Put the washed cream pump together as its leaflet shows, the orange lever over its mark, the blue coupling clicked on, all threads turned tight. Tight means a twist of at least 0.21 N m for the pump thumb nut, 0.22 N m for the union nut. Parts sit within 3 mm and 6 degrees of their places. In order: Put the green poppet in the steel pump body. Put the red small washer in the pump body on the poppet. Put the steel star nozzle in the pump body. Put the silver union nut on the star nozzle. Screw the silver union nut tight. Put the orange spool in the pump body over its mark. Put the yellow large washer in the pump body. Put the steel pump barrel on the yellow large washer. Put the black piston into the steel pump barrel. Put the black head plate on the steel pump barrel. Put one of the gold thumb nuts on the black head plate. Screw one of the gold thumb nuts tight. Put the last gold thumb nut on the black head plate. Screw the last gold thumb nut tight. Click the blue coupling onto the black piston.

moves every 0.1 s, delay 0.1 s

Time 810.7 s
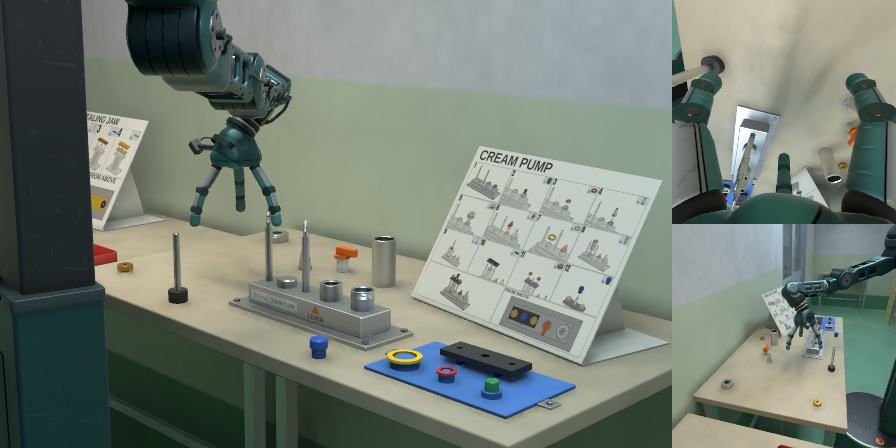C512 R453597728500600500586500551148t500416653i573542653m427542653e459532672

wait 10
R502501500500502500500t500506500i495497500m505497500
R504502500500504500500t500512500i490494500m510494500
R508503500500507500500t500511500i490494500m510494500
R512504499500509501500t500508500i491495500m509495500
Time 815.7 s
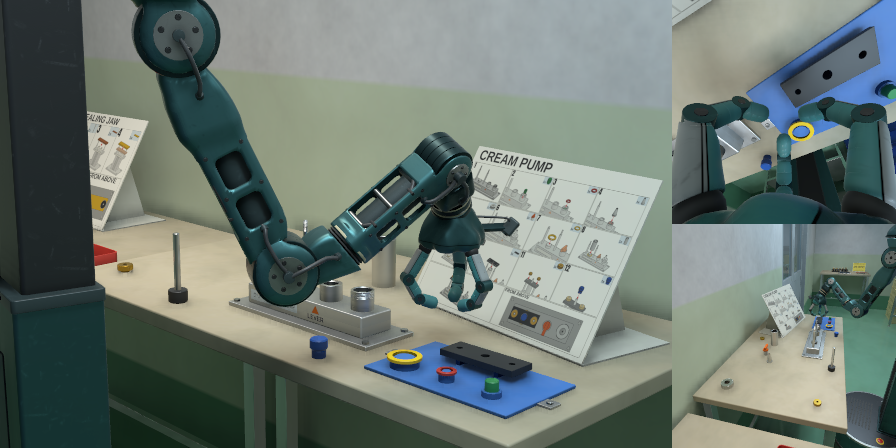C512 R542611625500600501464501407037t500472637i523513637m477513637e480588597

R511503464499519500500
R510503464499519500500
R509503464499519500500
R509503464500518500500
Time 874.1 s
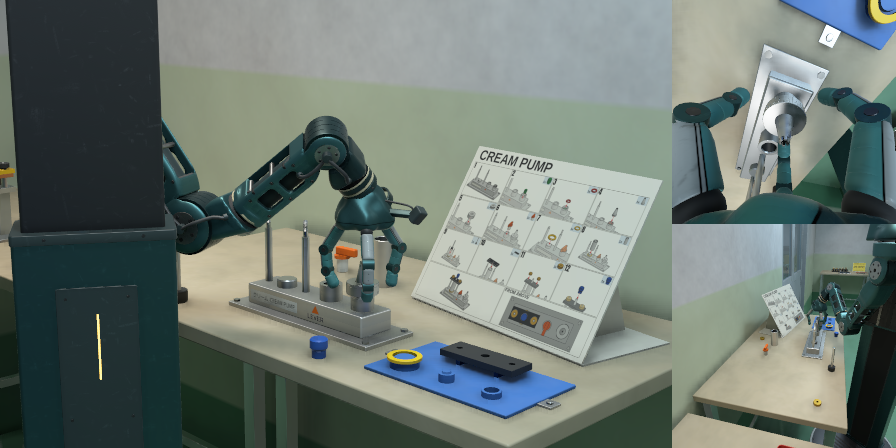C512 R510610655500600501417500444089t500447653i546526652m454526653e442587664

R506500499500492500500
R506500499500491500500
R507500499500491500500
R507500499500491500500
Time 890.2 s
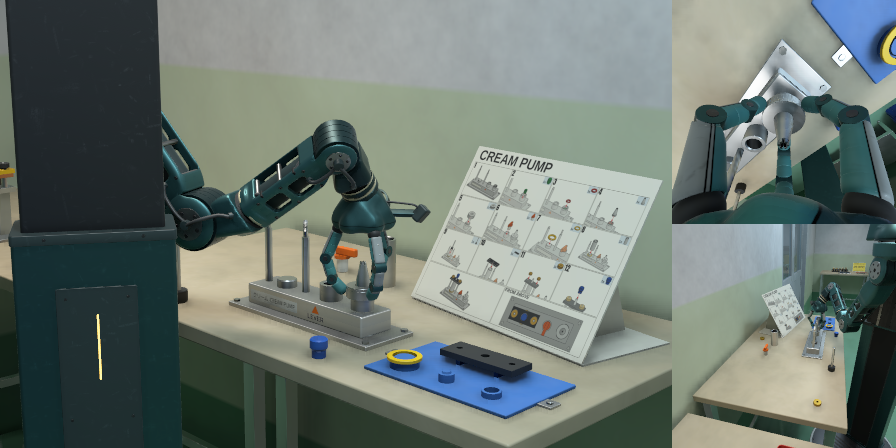C512 R510611655500600500440501420048t500468653i528516652m471517652e445585662

Ri480488491
hold
R500500500500501500500
R500500500500507500500
R500499500500513500500
R500499500500517501500
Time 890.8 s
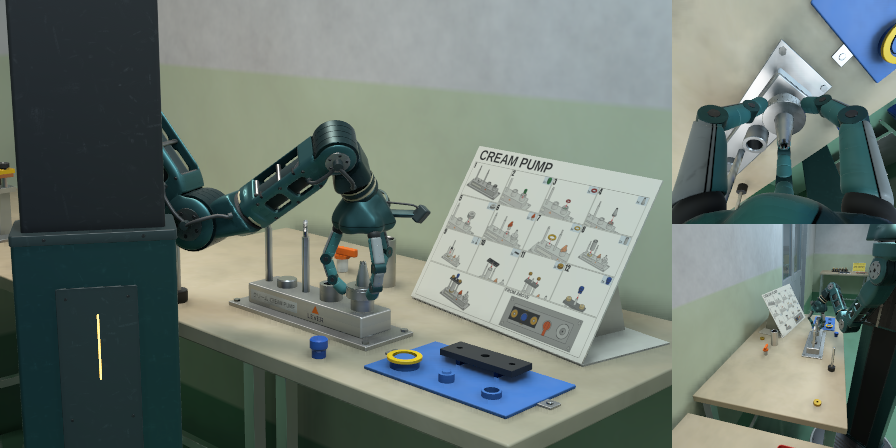C512 R510611655501600500437501422046t500470652i527515652m472516652e444586662

R500499500500518501500
R499500500500518500500
R499499500500518500500
R499499500500518500500
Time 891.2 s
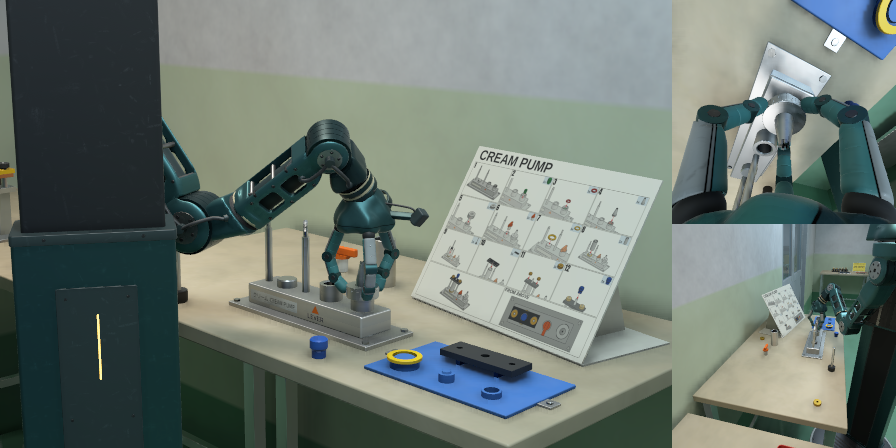C512 R510611655500600501420501440045t500470652i527515652m472516652e442587664

R500499500500518500500
R500499501499518500500
R500499501499517500500
R500499500500511500500
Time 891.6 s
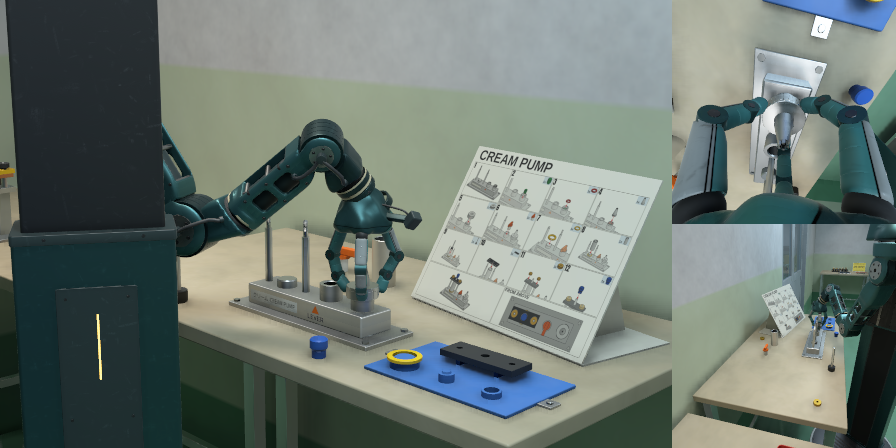C512 R510611655500600501408500461045t500470652i526515652m472516652e440589666

R499499500500505500500t500516494i480488491m519488491
hold
hold
Rt500512496i485491494m515490494
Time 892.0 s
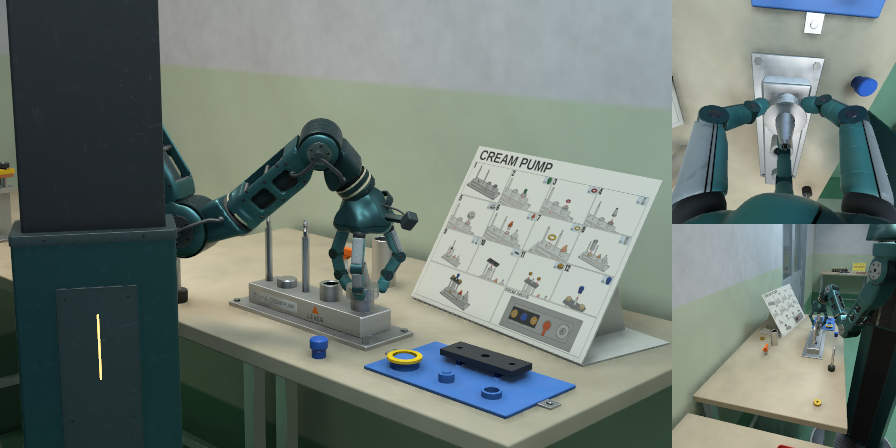C512 R510611655500600500405501469045t500471652i527516652m472516652e440589666

Rt500504499i495497499m505497499
Rt500499500i501500500m499500500
Rt500499500
Rt500499500i501501500m499501500
Rt500499500i501501500m498501500
Rt500494500i505503500m495503500
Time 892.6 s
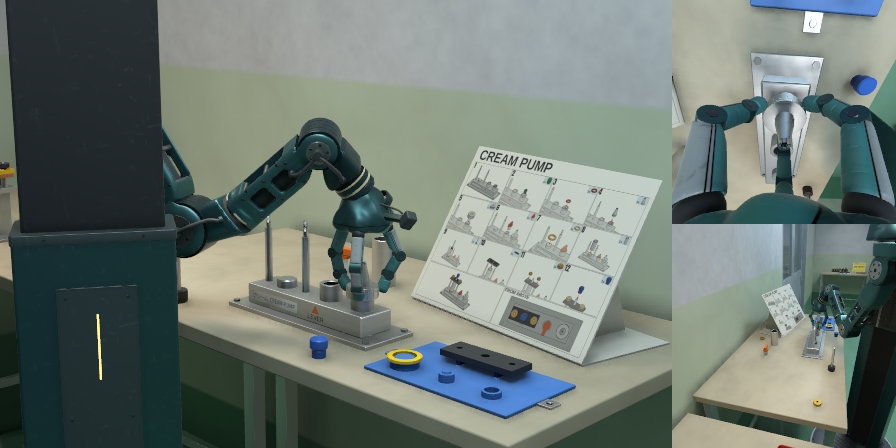C512 R510611655500600500405501470050t500468653i529517653m470517652e440589667

Rt500492500
Rt500494500i503502500m498501500
Rt500498500
hold
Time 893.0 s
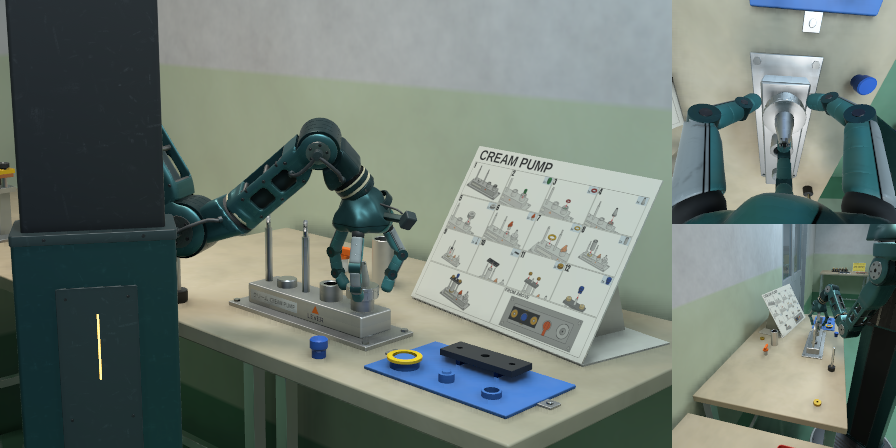C512 R510611655500600500404500470061t500461653i534519653m466520652e440589667

hold
R500500500500497500500
R500500500500483500500
R500500499500467500500
R500500499500459500500
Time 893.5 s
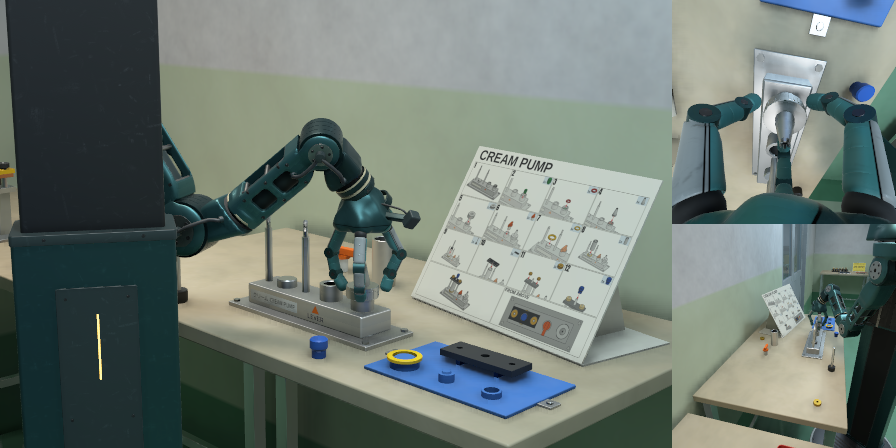C512 R510611656500600500411500455061t500461653i534519653m466519652e440589666

R500500500500460500500
R500500500500474500500
hold
hold
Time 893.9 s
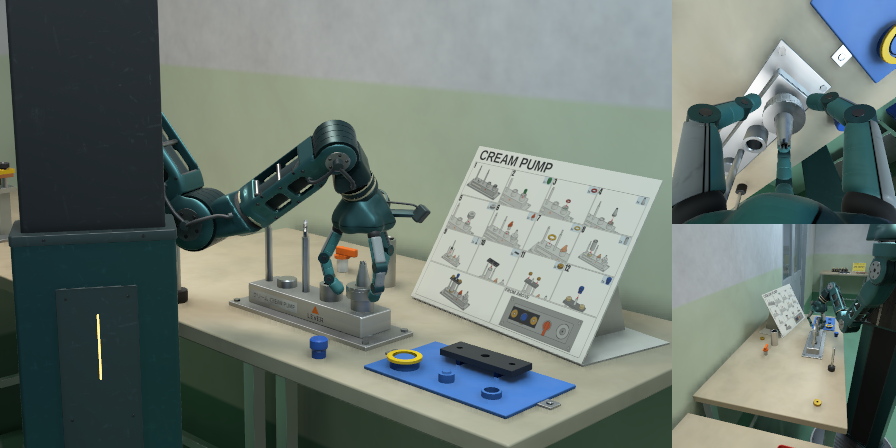C512 R510611655500600500440500420061t500461653i534519653m466519652e445585662

hold
Rt500505500i495497500m504498500
hold
Rt500505500i495497500m504498500
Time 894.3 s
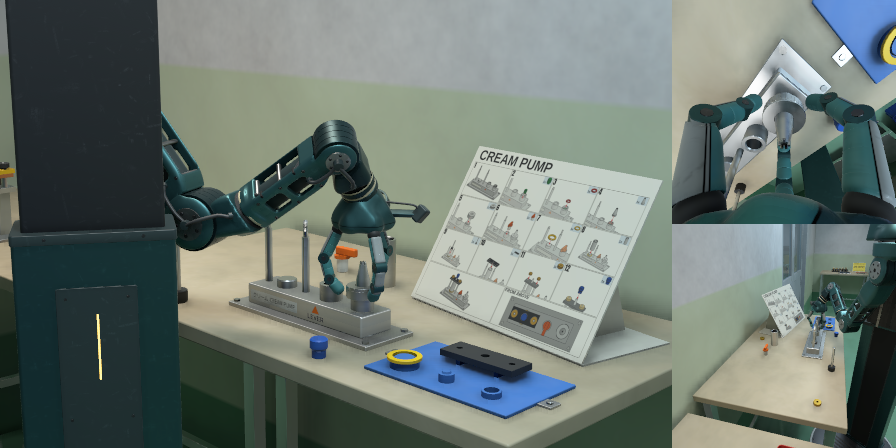C512 R510611655500600500440500420056t500464653i531518653m468518652e445585662

Rt500505500i495497500m504498500
Rt500505500i495497500m504498500
Rt500501500i499499500m501500500
Rt500507497i491495496m508495497
Rt500513495i483490493m516491494
Rt500518493i478488490m521488491
R500499500t500517494
R500499500500503500500
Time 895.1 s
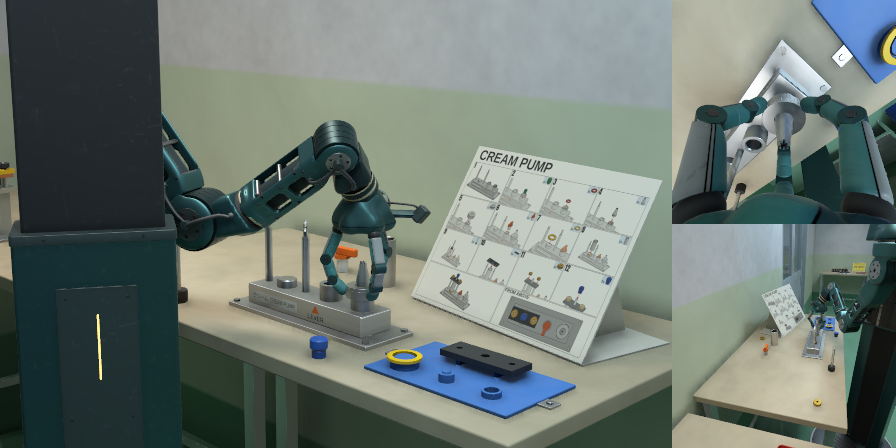C512 R510611655500600500440500420046t500469652i526515652m472516652e445585662

R500499500500510500500t500516494
R500499500500515500500
R500499501501518500500
R500499501500518500500
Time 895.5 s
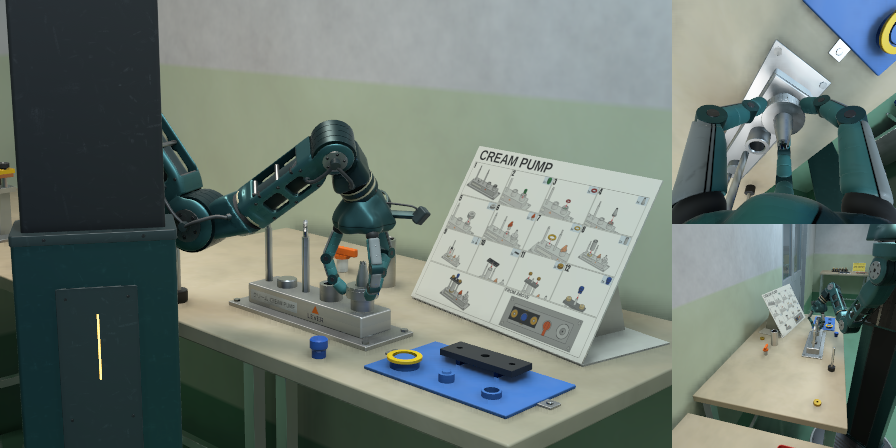C512 R510611655500600500431500428045t500469652i526515652m472516652e444586662

R500499501500518500500
R499499500500519500500
R499500500500519500500
R499499501500519500500
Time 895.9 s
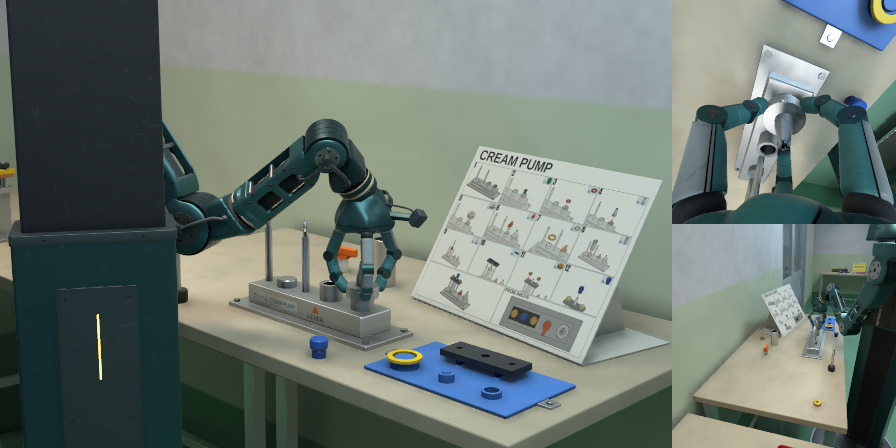C512 R510611655500600501415500447046t500470652i526515652m472516652e442588664

R499499501500518500500
R500499501500515500500
hold
hold
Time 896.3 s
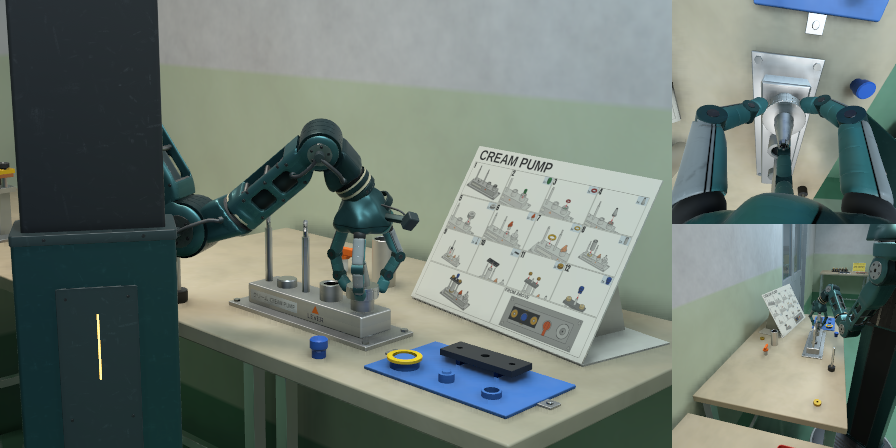C512 R510611655500600501405500468045t500470652i526515652m472516652e440589666

hold
Rt500518493i474486487m526485487
Rt500519492i473485486m527484486
Ri473485486
R499499501500502500500t500519492i473485486
R499499501500507500500
R499499501500512500500i473486486
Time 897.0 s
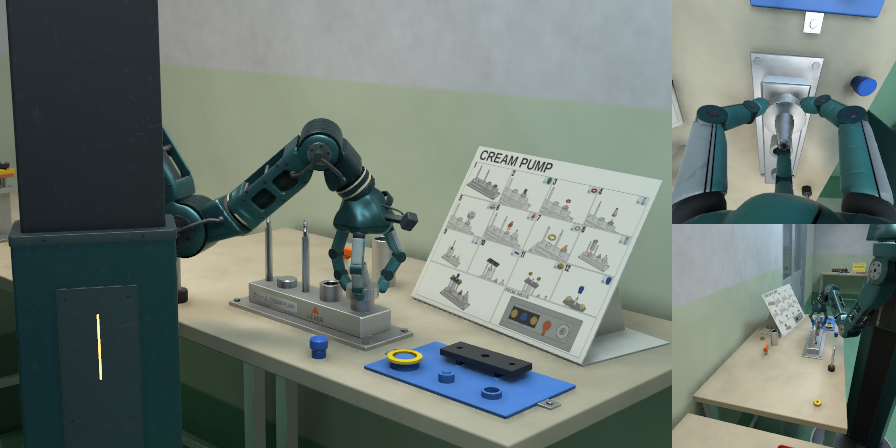C512 R510611655500600501405500470045t500471652i526515652m472516652e440589666

R499499501500514500500i472486486m528485486
R499500501500514500500i472486486
R499500501500511500500i472486486m528485486
R500499500500508500500i472486486m526486487
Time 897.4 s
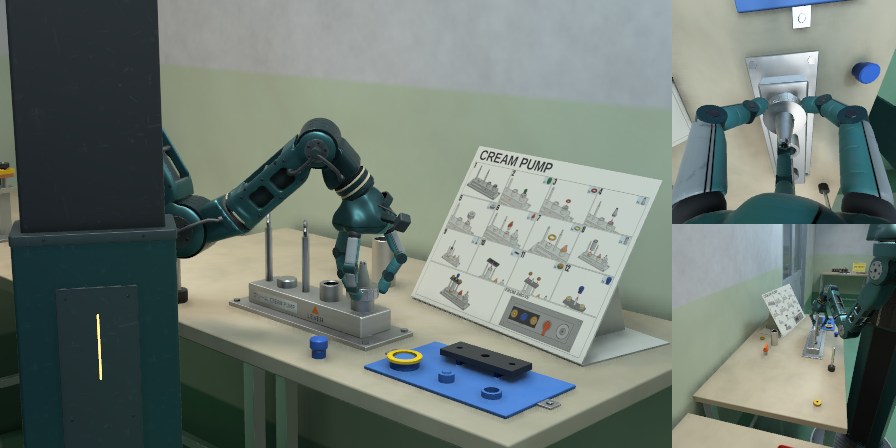C512 R510611656500600501401500487045t500470652i527516652m473515652e439590668

R500500499500506500500i471485485m525487487
R500500500500506500500t500521492i471485485m525487487
R500499500500506500500i472486485m526486487
R500499500500506500500i472486486m526486487
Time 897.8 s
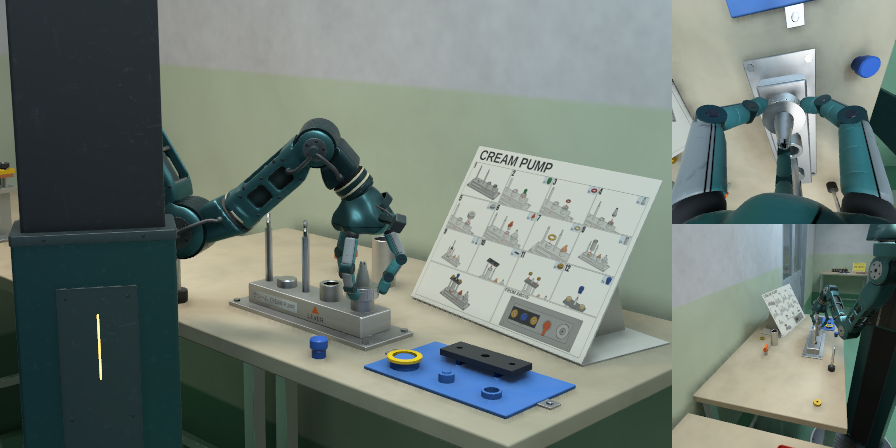C512 R509611655500600501400500493045t500470652i526515652m473516652e439590668

Ri472486486m526486487
Ri472486486m526486487
Ri472486486m526486487
Ri472486486m526486487
Ri473486486m526486487
Ri473486486m526486487
Rt500511497i485492495m514493495
R500498501t500499500i499500500m501500500
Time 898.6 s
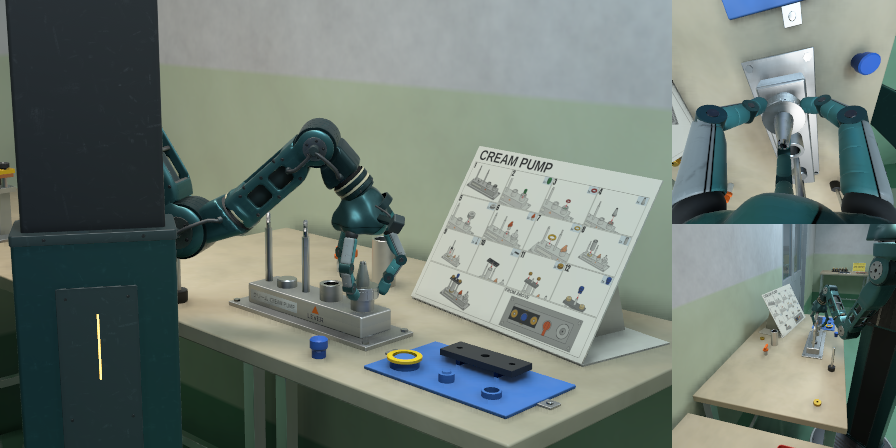C512 R509611655500600501400500496045t500469652i526515652m473516652e439590669

Ri501500500m499500500
Rt500499500i501501500m499501500
R500497500t500499500i501500500m499501500
R500493500t500498500i501501500m498501500
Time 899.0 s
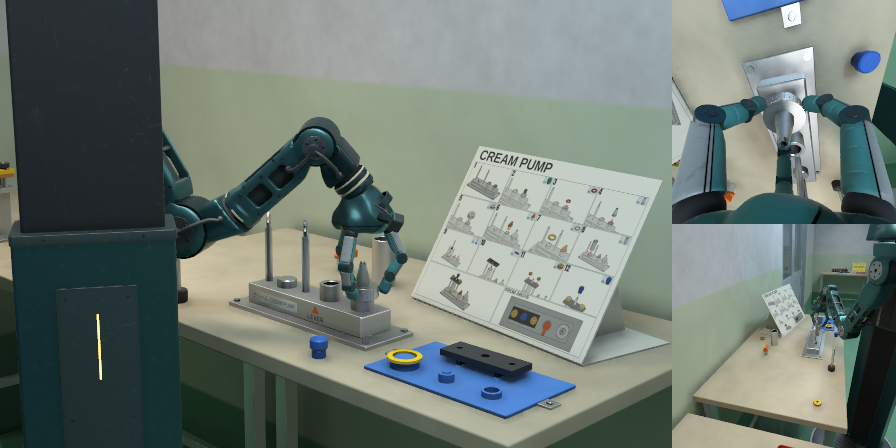C512 R510611655500600501400500497050t500467652i529517653m471517652e439590669

R500486500t500493500i506504499m494503500
R500478500m495503500
R500472502500497500500m497502500
R502470505500492500500
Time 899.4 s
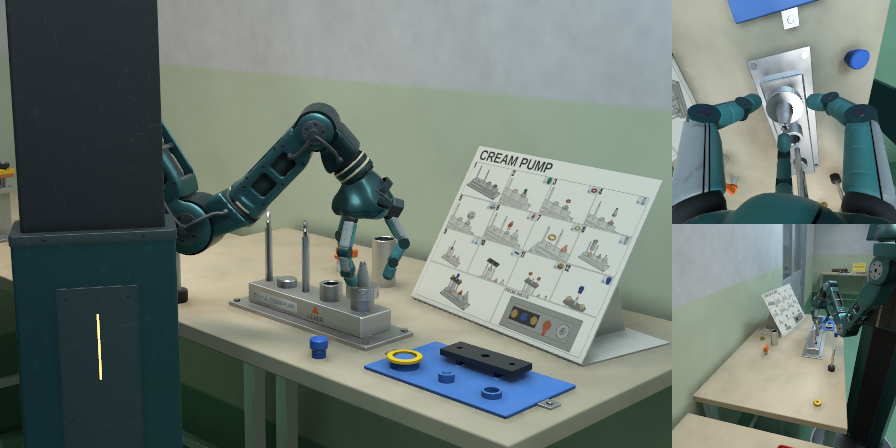C512 R510603655501600500400501497062t500461652i534520652m466520652e442588668

R504472511500487501500
R507474520500483501500
R509478527500482500500
R509482531500481500500
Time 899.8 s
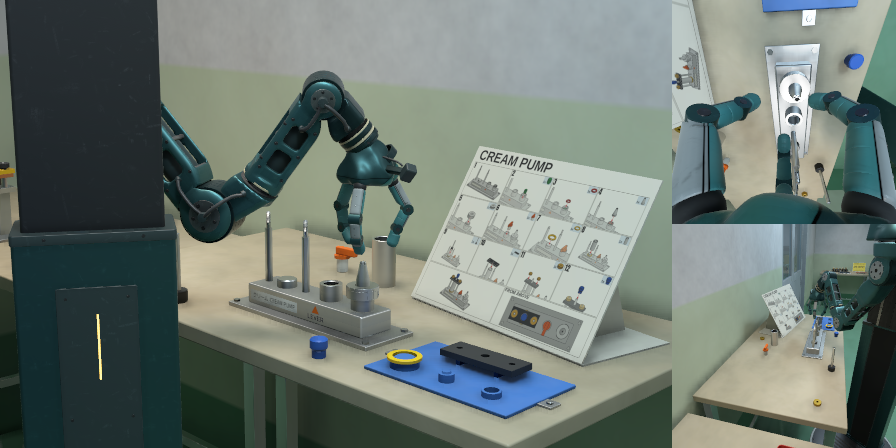C512 R512592662500600500403500477064t500460652i535520652m465520652e449583667

R509486533500481500500
R509488535500481500500
R508491535501481500500
R507493536501481500500
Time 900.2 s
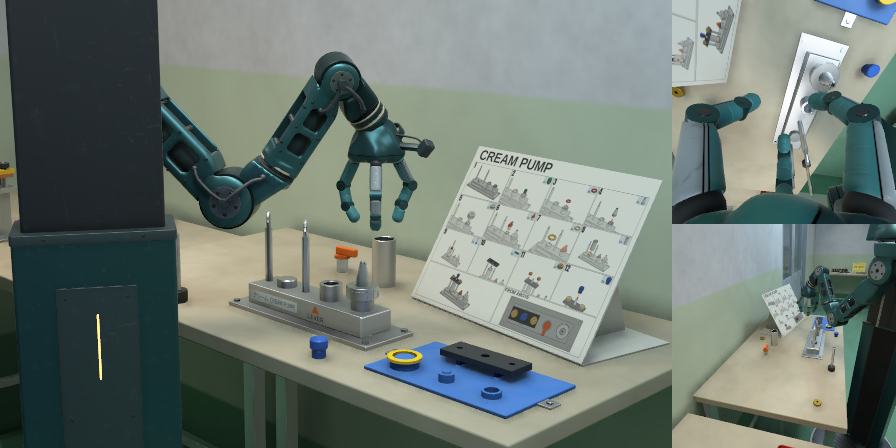C512 R516586676500600500413500451064t500460652i535520652m465520652e456578672

R506495537500482500500
R504497537500482500500
R503499538501481500500
R502500537501481500500
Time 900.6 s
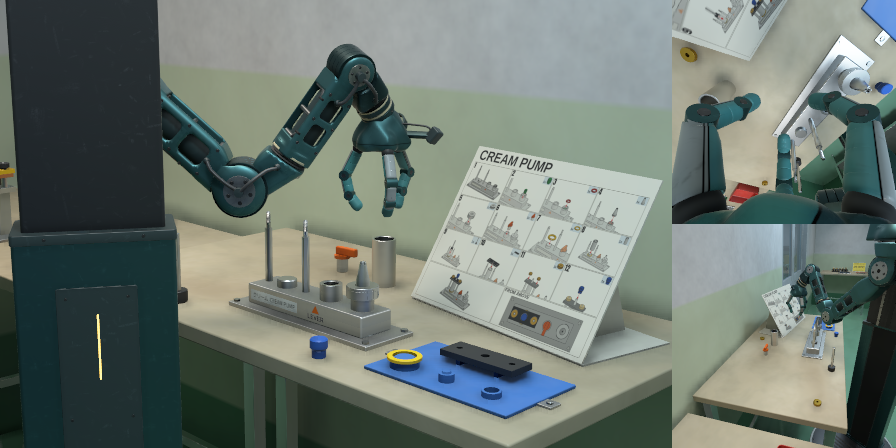C512 R518584691500600500429500429064t500460652i535520652m465520652e460575678

R500501537500481500500
R499502537500481500500
R498503538501482500500
R496504538501482499500
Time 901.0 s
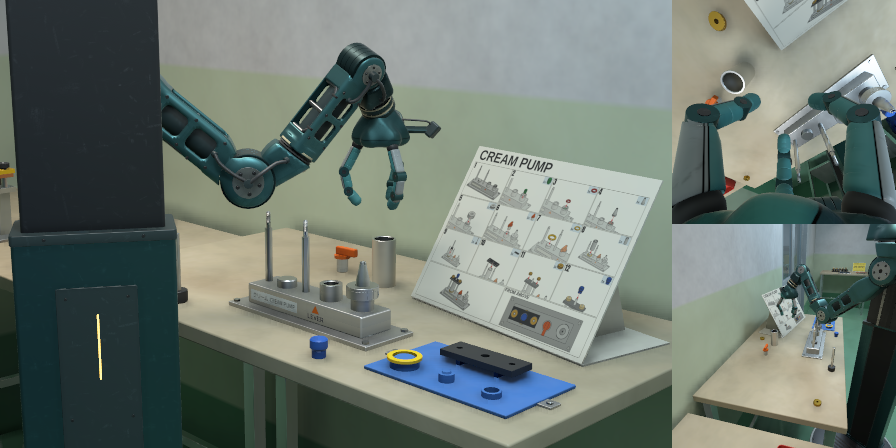C512 R518585707500600500451500413064t500460652i535520652m465520652e462573686

R494506537500481499500
R493507536500481500500
R492508536501481500500
R491509536501481500500
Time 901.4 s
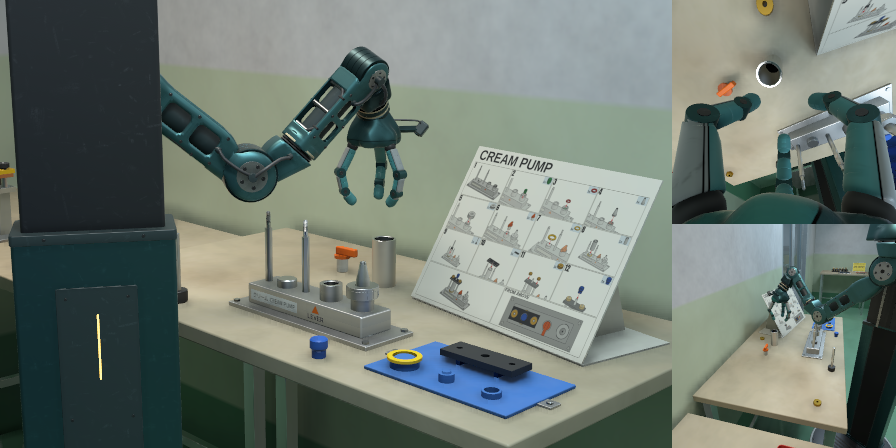C512 R515588723500600500477500403064t500460652i535520652m465520652e462572693

R489510535500482500500
R487511534500482500500
R486514533500481500500
R486517532501481500500
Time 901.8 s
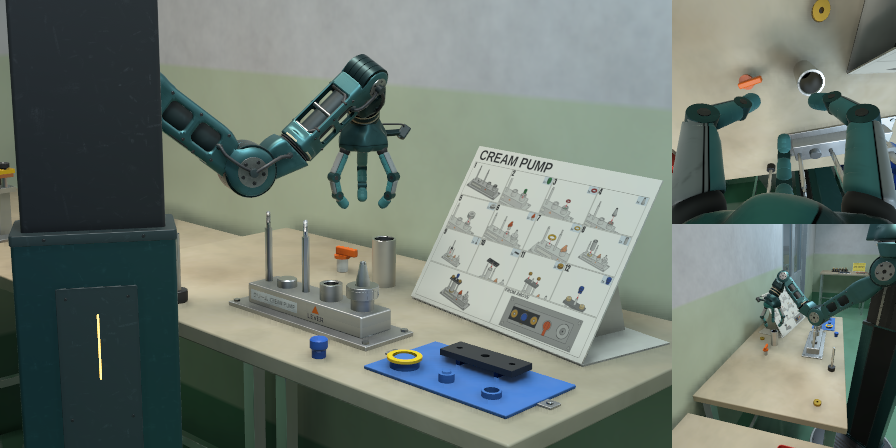C512 R511592738500600500504500400064t500460652i535520652m465520652e460571700

R486519529501482500500
R487521525500483500500
R489522520500484500500
R492522515501486500500
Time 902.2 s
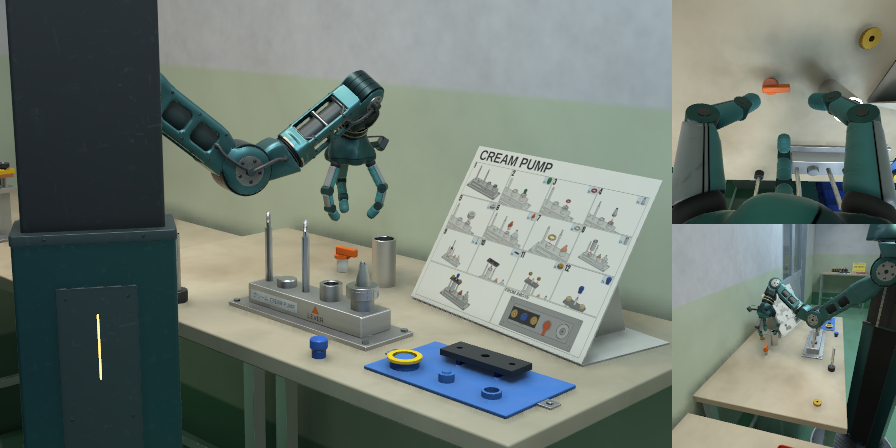C512 R505601749500600500530500405064t500460652i535520652m465520652e457572706

R495520509501489500500
R497517505500491500500
R499513502500494500500
R500508501500496500500
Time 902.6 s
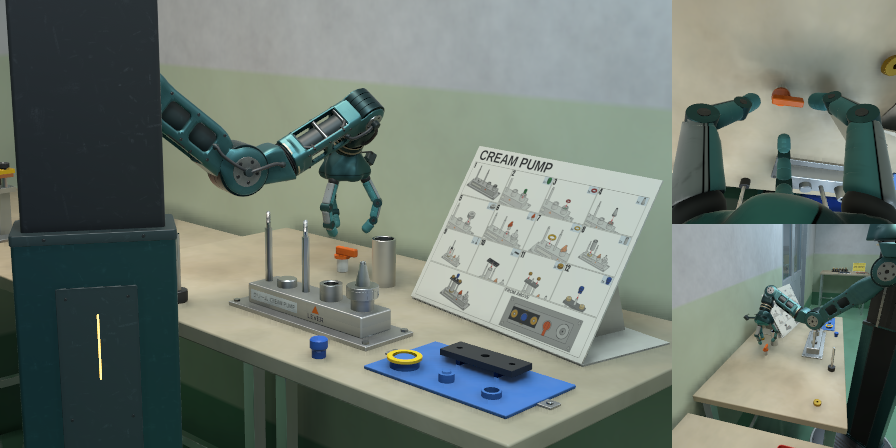C512 R503609753500600500545500411064t500460652i535520652m465520652e455572708

R500504500
R500501500500499500500
hold
hold
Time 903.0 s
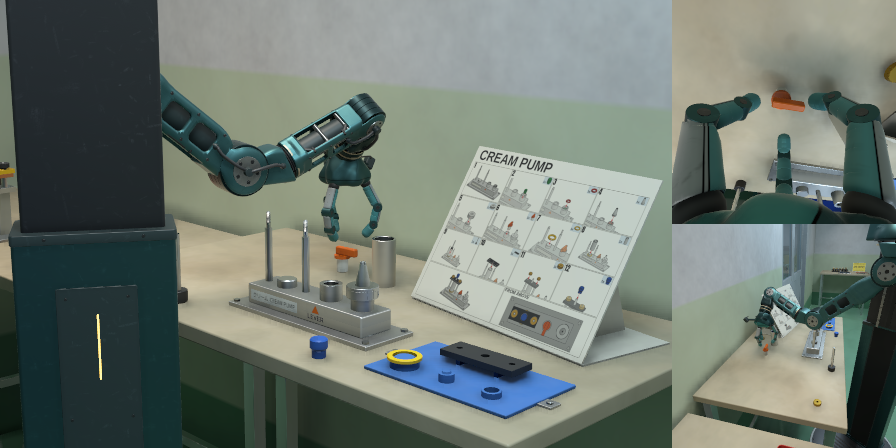C512 R503611753500600500547500412064t500460652i535520652m465520652e455572708

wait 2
R497504500500495500500t500505500i496498500m504498500
R495508501500491500500i492495500
R496510501500493500500t500505500i496498500m504498500
R499510500t500505500i496498500m504498500
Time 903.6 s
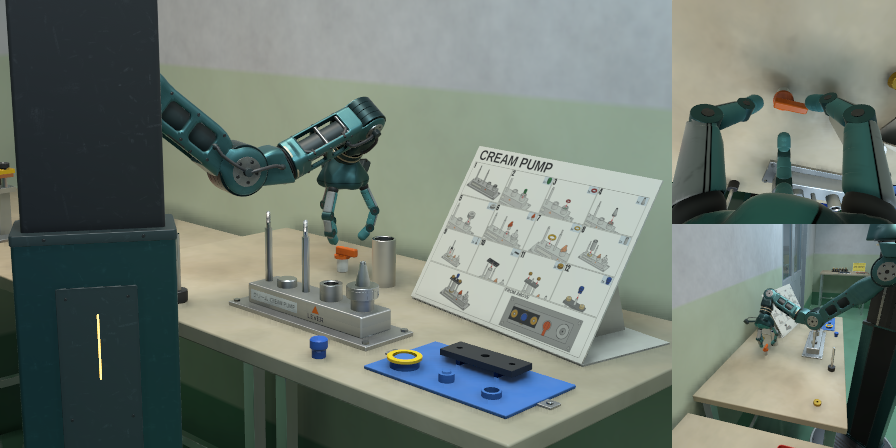C512 R502613753500600500554500416055t500464652i531518652m468518652e455573709

R500512500t500501500i500500501m501500500
R500514500t500506498i492495498m508496498
R500514500t500501500i499499500m502499500
R500513500t500505499i494496498m506496498
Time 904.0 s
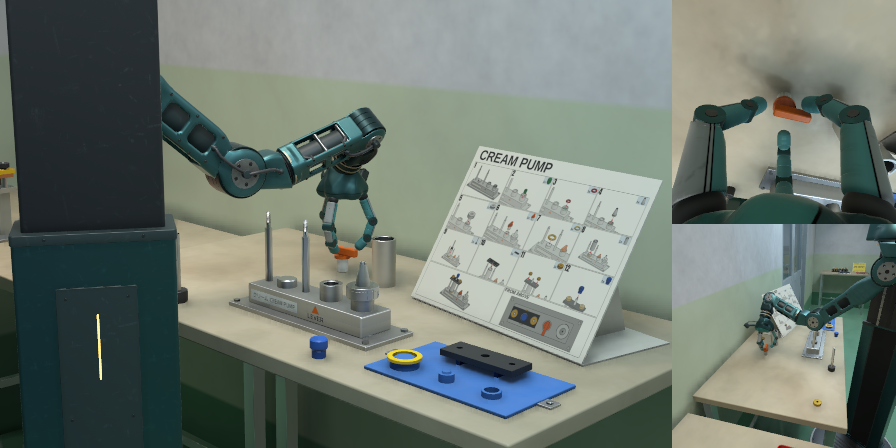C512 R502618753500600500555500416044t500469651i526515652m473515652e455573708

R500510500t500512497i486492495m514492495
R500507500t500499501i502501501m499501501
R500504500
Rt500492502i509505503m491505503
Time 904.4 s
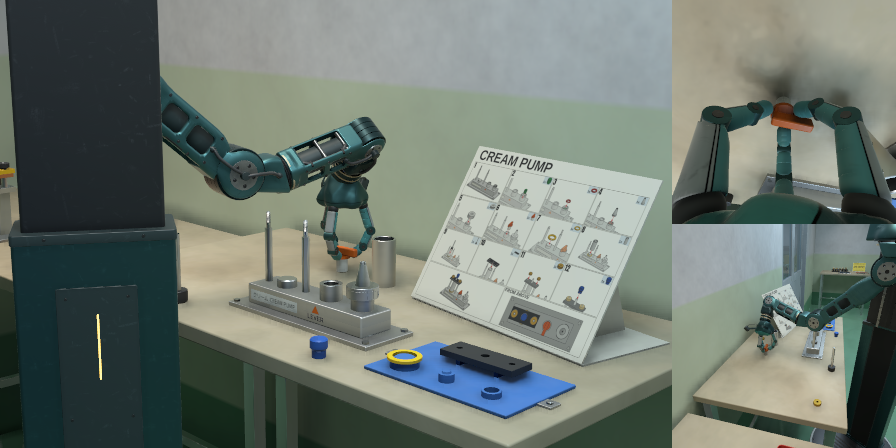C512 R502622753500600500555500416034t500474651i522512651m479512651e454574708

Rm496502501
Rt500499500i501501500
Rt500503500i498499500m502499500
Rt500505500i496498500m504498500
Rt500505500
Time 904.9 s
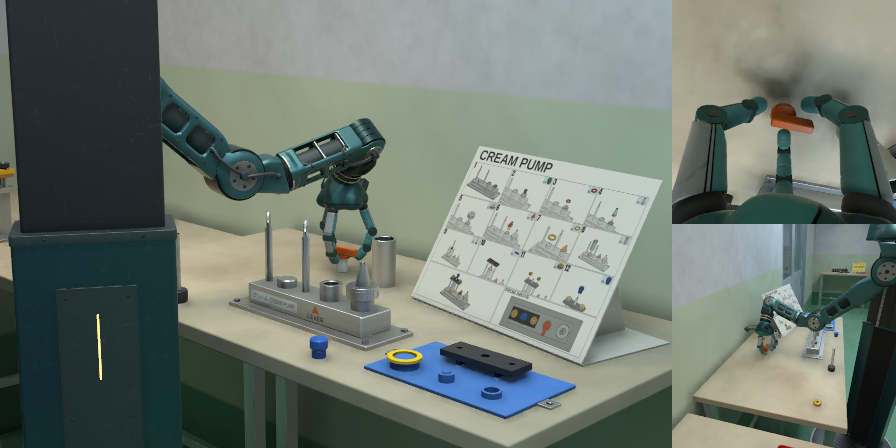C512 R502622753500600500555500416045t500469652i527516652m473516652e454574708

Rt500505500i496498500m504498500
Rt500505500i496498500m504498500
Rt500505500i496498500m504498500
Rt500505500i496498500m504498500
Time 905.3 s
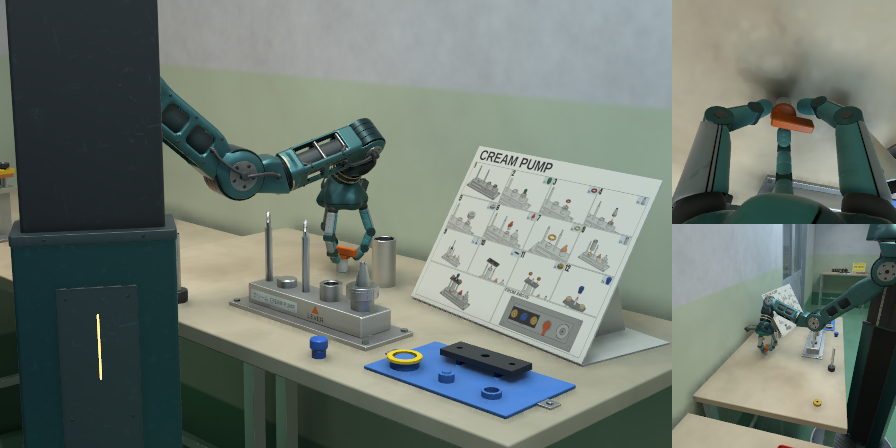C512 R502622753500600500555500416034t500476652i522513652m478513652e454574708

Rt500505500i496498500m504498500
Rt500502499i497499499m503499499
Rt500505498i493496497m507496497
Rt500508496i489494495m511494495
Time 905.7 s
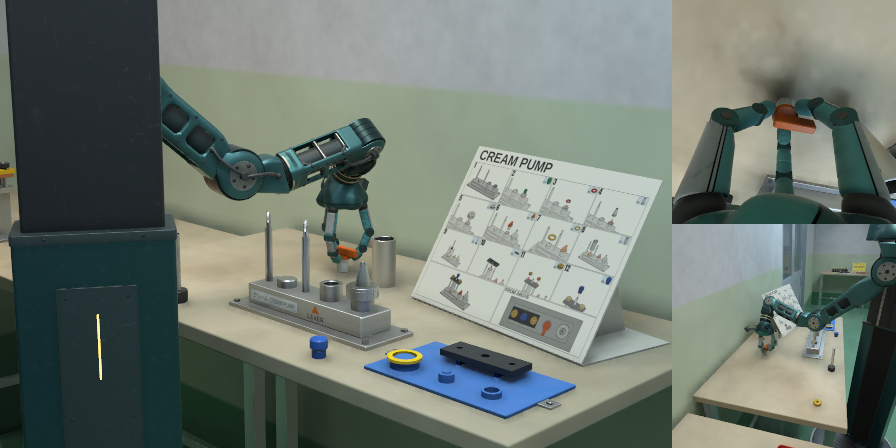C512 R502622753500600500555500416029t500479653i520512653m480512653e454574708

Ri489494495m511494495
R500499500t500508496
R500496500
R500492500500501500500
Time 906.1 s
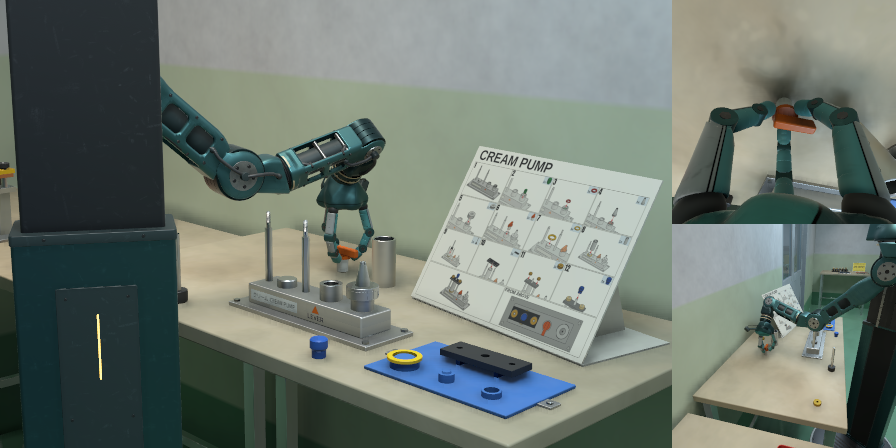C512 R502622753500600500555500416027t500480652i520511652m481511652e454574708

R501487501500504500500
R503482502500508500500
R506476503500511500500
R509471504500514500500
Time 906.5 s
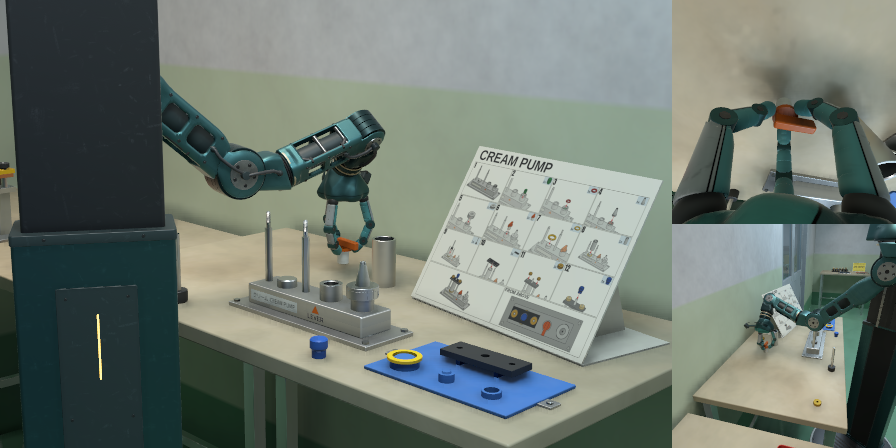C512 R502617754500600500550500413027t500480652i520511652m481511652e454574708

R511470503500515500500
R511471503500514500500
R508473502500512499500
R504475501500511499500
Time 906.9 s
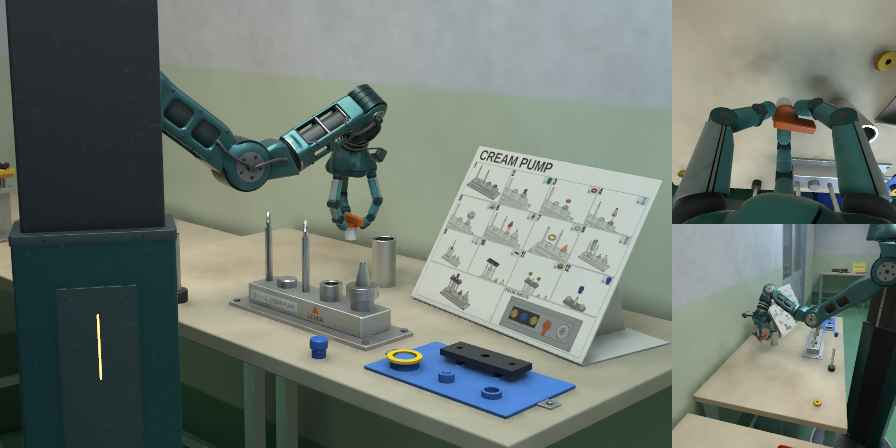C512 R507605755500600500531500405027t500480652i520511652m481511652e457570710

R501480500500509500500
R501484500500507500500
R501490500500504500500
R500495500500502500500
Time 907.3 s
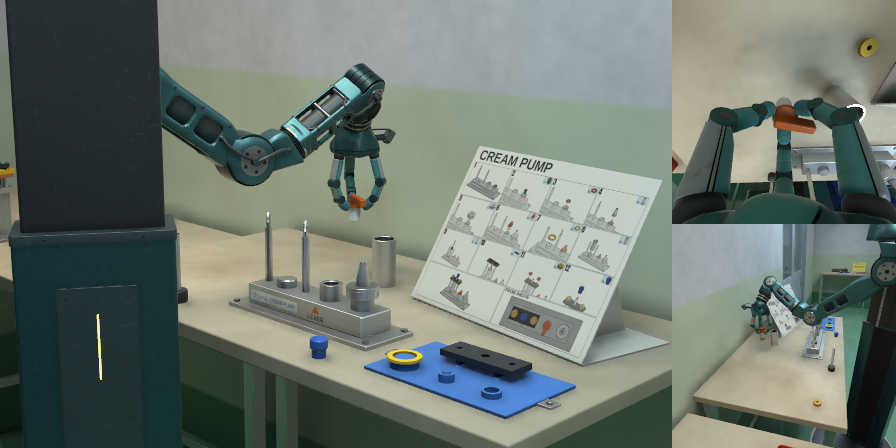C512 R508596755500600500518500402027t500480652i520511652m481511652e459568710

hold
hold
B500500501
B496500502
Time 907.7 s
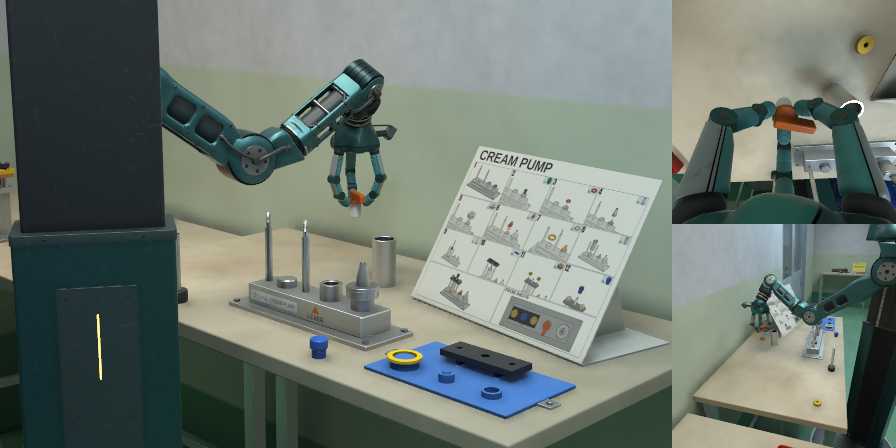C512 R508595755500600500516500401027t500480652i520511652m481511652e459568711

B490500506
B482500508
B474500509
B466500509
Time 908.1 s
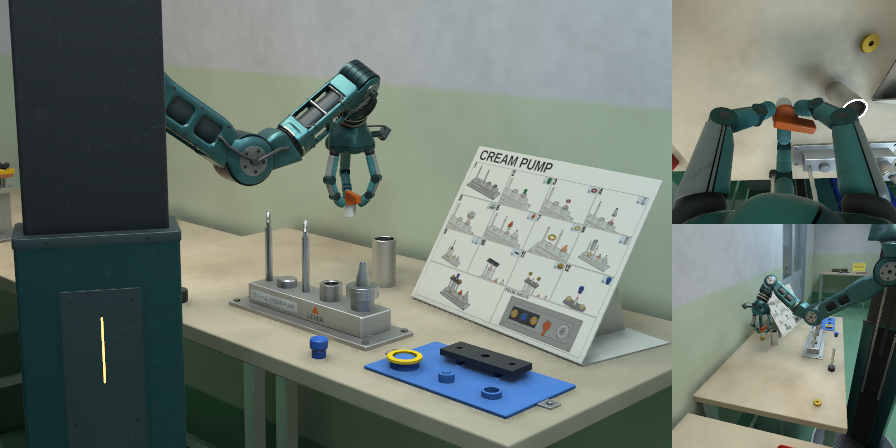C512 R505595755500600500520500402027t500480652i520511652m481511652e458568708

B458500512
B452500516
B447500521
R500500500 B442500525
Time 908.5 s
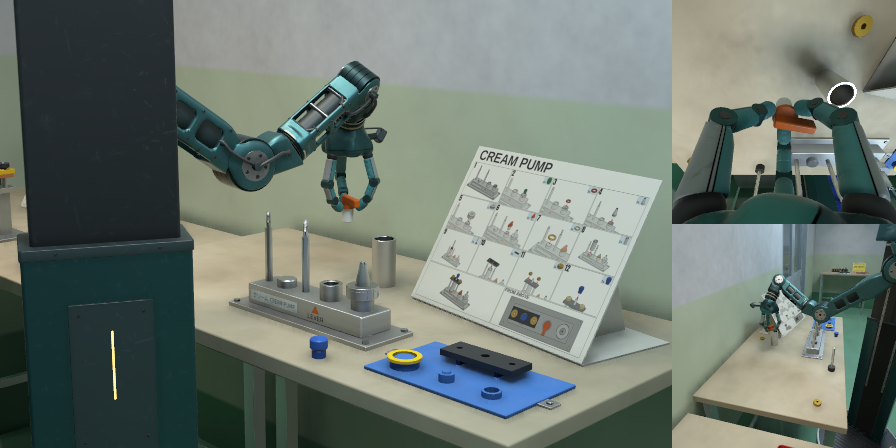C512 R504595743500600500526500403027t500480652i520511652m481511652e459568695

B437500528
Rt500507497i489494494m511494494 B433500532
B431500535
R500499499 B428499538
